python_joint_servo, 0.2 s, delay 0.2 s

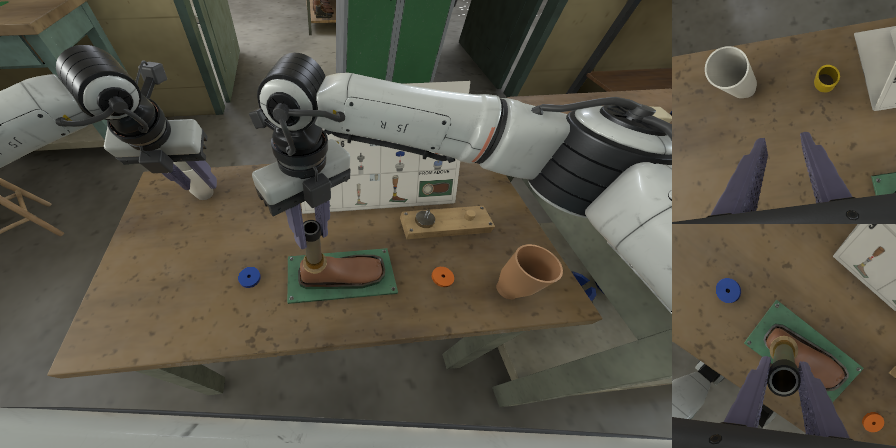R joints 83 2 -84 82 -97 95 43, 431 59 171, 0 0 -100, 60 -80 0, 34. L joints 71 55 -69 103 -116 85 51, 548 301 179, 35 5 -94, 12 -99 -1, 42. Torso joints 339. Base. Head 2 53. Camera 144 3 580, 61 2 -79, 4 -100 0
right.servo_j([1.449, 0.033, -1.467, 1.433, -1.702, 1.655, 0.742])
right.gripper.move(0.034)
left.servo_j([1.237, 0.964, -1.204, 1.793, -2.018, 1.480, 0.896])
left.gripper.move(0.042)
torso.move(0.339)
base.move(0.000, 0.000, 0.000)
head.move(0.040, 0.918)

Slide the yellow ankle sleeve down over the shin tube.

right.servo_j([1.450, 0.032, -1.467, 1.432, -1.701, 1.656, 0.742])
right.gripper.move(0.055)
left.servo_j([1.236, 0.959, -1.205, 1.788, -2.020, 1.478, 0.896])
left.gripper.move(0.072)
head.move(0.040, 0.917)
